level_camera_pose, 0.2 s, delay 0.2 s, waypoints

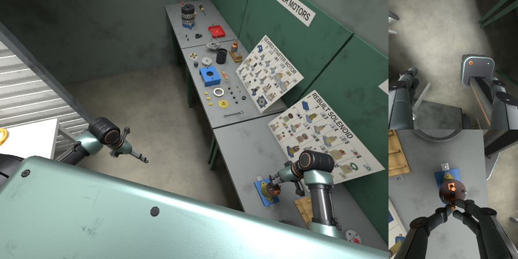R 365 734 158, -12 99 -5, -99 -12 -11, 0, tips 0 -8 145, 12 10 147, -12 6 145. L -288 681 255, 0 100 0, 97 0 -25, 126, tips 0 75 145, 12 -74 147, -12 -74 147. Base. Camera 1660, 0 86 50, 100 0 0
R591683290488599495401488489000t500500500i500500500m500500500 L428670314500600500597500475126t500500500i500500500m500500500 B500500500

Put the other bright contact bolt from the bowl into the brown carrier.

R592683290488599496401488490000t500503499i500497499m500501500
